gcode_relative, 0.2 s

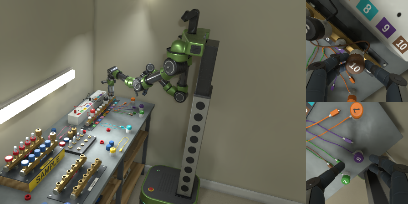R 402 -199 142, 0 0 -100, -64 -77 0, 50, tips 0 -34 145, 12 33 147, -12 33 147. L 663 -167 99, -3 4 -100, 58 -81 -5, 27, tips 0 21 143, 12 -23 146, -12 -23 146. Base. Camera -162 2007 1119, 18 -89 -41, -96 -24 10

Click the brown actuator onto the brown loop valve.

T1 G91 G1 X-0.7 Y0.3 Z0.4
T2 G91 G1 X-1.0 Y0.1 Z-10.8 A0.0 B0.0 C0.0 S12.6
